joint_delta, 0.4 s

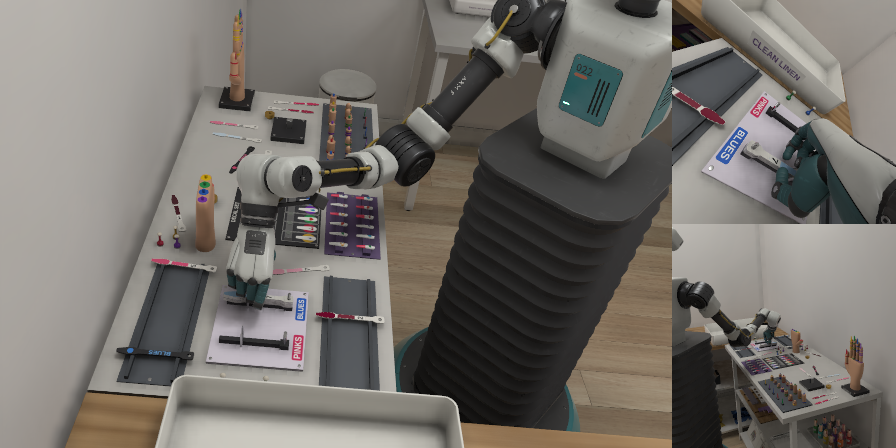R joints 36 13 75 37 -80 -43, 596 -255 24, 0 0 -100, 75 66 0, 4, tips 17 33 106, 18 60 107, 7 44 68, -10 42 60, -22 40 54. Torso joints 312. Base. Camera 1146 329 854, -61 -48 -63, -68 72 11

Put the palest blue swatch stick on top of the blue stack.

R495501533493483529513t500492501i499510500m500500506r499500504l500500504 B500500500
